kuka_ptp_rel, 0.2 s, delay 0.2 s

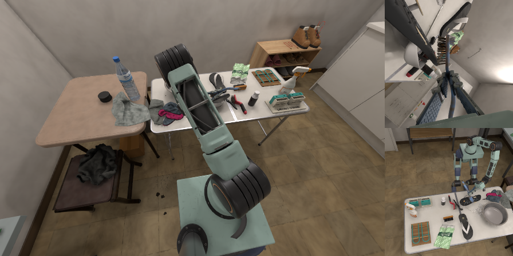R joints -22 61 -13 104 81 -67 23, 615 -151 158, 50 -86 -15, 75 33 57, 9. Torso joints 305. Base. Camera -10 124 729, 55 -9 -83, -16 -99 0

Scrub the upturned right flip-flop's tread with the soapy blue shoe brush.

PTP_REL {A1 -0.35, A2 -0.44, A3 -0.06, A4 2.70, A5 -0.67, A6 -0.42, A7 2.33}
GRIP(0.0)
